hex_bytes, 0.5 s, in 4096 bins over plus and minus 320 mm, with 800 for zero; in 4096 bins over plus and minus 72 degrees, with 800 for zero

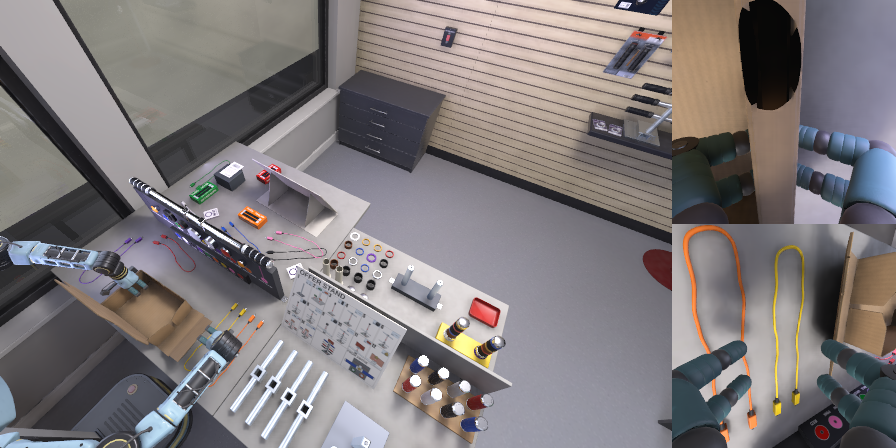R -399 1069 284, -46 85 26, -74 -53 42, 64, tips 19 -40 124, 19 40 123, -19 40 123, -19 -40 124. L -816 1144 523, 1 100 0, -86 1 50, 5, tips 19 9 107, 19 -12 106, -19 -12 106, -19 9 107. Base. Camera 1930, 2 79 62, 100 -3 0

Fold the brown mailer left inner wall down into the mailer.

7FD9028CF7CF8018026DF800800800800800800800800800800800800800800800800800800F99800800800800800800800800800800800800800800800
